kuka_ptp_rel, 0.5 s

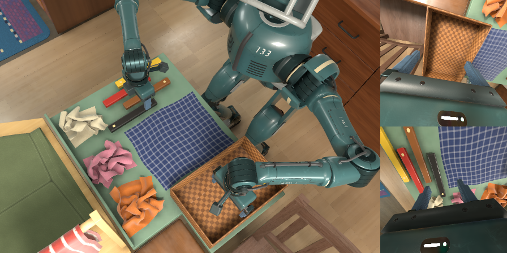R joints 108 29 -97 93 -74 91 -117, 469 -103 150, -1 0 -100, 0 100 0, 65. L joints 128 56 -114 93 111 -97 34, 460 328 205, 0 0 -100, 0 -100 0, 110. Torso joints 247. Base. Camera 734 437 1212, -28 -31 -91, -79 61 4

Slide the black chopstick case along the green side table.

R: PTP_REL {A1 -6.27, A2 0.24, A3 -4.49, A4 -5.61, A5 -5.23, A6 -6.33, A7 -6.09}
R: GRIP(44.4)
